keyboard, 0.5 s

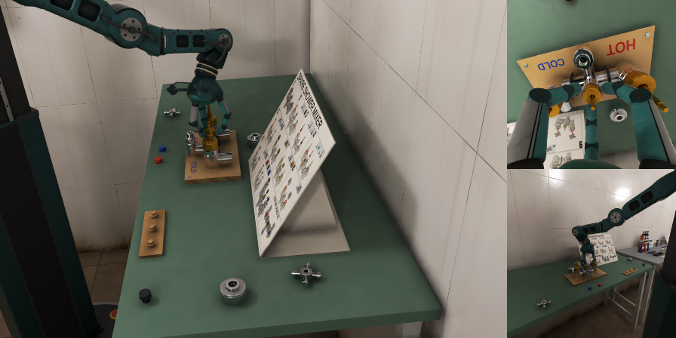R -152 602 1273, 2 100 4, 62 -5 79, 38, tips 0 -27 152, 24 14 153, -24 14 152. Base. Camera 1544, -2 50 87, 100 5 0

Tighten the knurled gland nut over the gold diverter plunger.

> q63 x1
